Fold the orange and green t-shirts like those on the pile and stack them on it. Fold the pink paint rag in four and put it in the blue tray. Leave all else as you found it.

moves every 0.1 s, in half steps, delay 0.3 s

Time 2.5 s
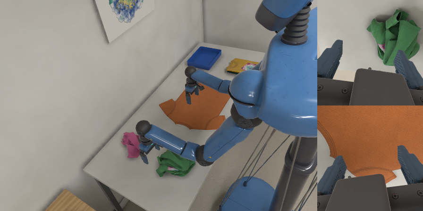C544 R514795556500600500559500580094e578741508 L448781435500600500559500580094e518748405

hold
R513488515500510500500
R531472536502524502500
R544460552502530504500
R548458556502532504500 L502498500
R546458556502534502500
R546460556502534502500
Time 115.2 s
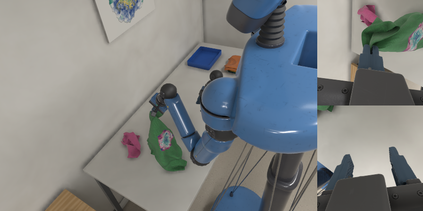C544 R522777515452587489478500598066e592744455 L459726472453580537565560453002e513736403

R492490505498508520500 L516412553521504514500
R494490506497508518500 L516412551521504514500
R494490504497510518500 L516410551521502514500
R494490504498510520500 L516410551521502514500
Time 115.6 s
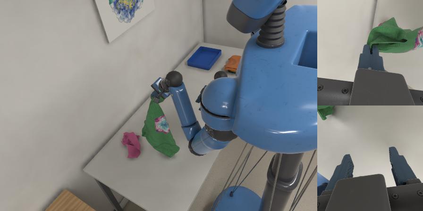C544 R520775517439579492485499599066e593744452 L462706484446568549557573462002e512731414

R494490506499508518500 L514416547519504513500
R496494504497506510500 L510448529513502509500
hold
hold
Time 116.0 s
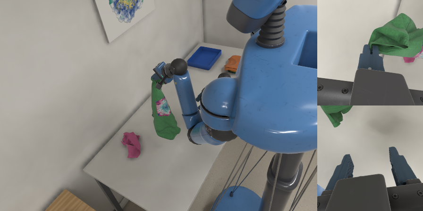C544 R519773518428569495492500600066e594744449 L466687495441554560549583473002e513724424

L498500498
hold
hold
hold
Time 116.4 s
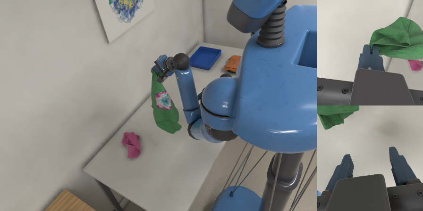C544 R519772518426567495494500600066e594744448 L466682498440550562546585476002e513723425

hold
hold
hold
hold
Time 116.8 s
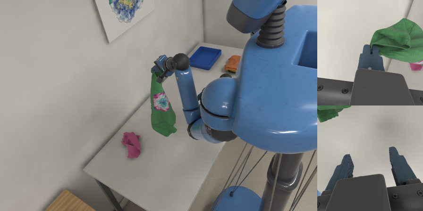C544 R519772518426567495494500600066e594744448 L466682498440550562546585476002e513723425

hold
hold
hold
hold
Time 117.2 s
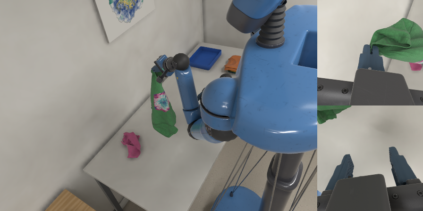C544 R519772518426567495494500600066e594744448 L466682498440550562546585476002e513723425

hold
hold
hold
hold
